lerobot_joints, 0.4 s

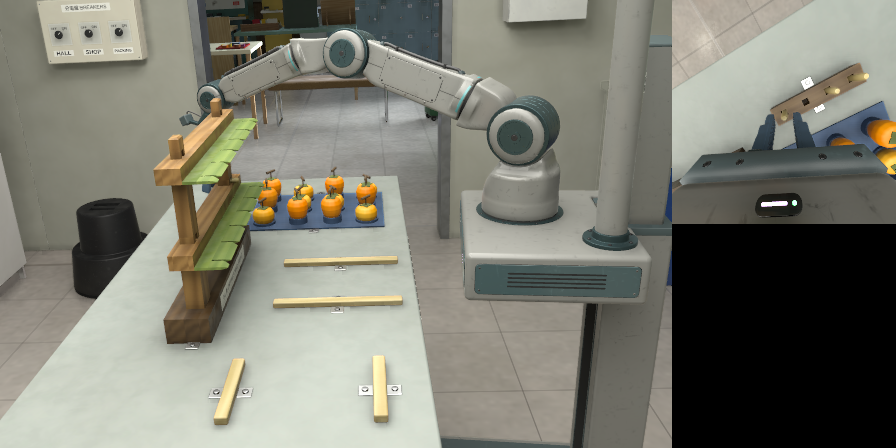R joints 21 64 10 49 -11 56 5, 769 -219 97, 20 -6 -98, -29 -96 0, 26. Torso joints 582. Base. Camera 211 1263 581, 16 -92 -36, -99 -15 -5
{"j1.pos": 21.2, "j2.pos": 63.8, "j3.pos": 10.3, "j4.pos": 48.9, "j5.pos": -11.3, "j6.pos": 56.0, "j7.pos": 4.7, "grip.pos": 23, "t1.pos": 582.3, "forward.pos": 0.0, "left.pos": 0.0, "turn_left.pos": 0.0}

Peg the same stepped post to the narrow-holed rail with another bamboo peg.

{"j1.pos": 21.1, "j2.pos": 66.1, "j3.pos": 10.0, "j4.pos": 48.8, "j5.pos": -11.4, "j6.pos": 53.7, "j7.pos": 4.7, "grip.pos": 23, "t1.pos": 582.4, "forward.pos": 0.0, "left.pos": 0.0, "turn_left.pos": 0.0}
